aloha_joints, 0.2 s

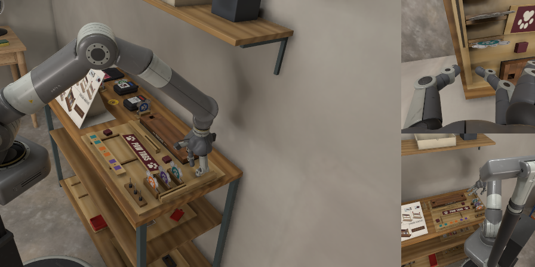R joints 50 45 4 84 -15 59 -118, 506 -444 114, 5 5 -100, 57 82 7, 33, tips 0 -30 175, 30 123 158, 0 27 178, -30 123 158. Torso joints 829. Base. Camera -377 -841 937, 75 33 -57, 47 -88 10
[0.868, 0.790, 0.078, 1.473, -0.254, 1.033, -2.062, 0.22, 0.000, -0.030, 0.175, 0.030, 0.123, 0.158, 0.000, 0.027, 0.178, -0.030, 0.123, 0.158, 0.829, 0.000, 0.000, 0.000]

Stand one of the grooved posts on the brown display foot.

[0.888, 0.830, 0.105, 1.437, -0.293, 1.052, -2.184, 0.22, 0.000, -0.030, 0.176, 0.030, 0.125, 0.157, 0.000, 0.027, 0.178, -0.030, 0.125, 0.157, 0.829, 0.000, 0.000, 0.000]
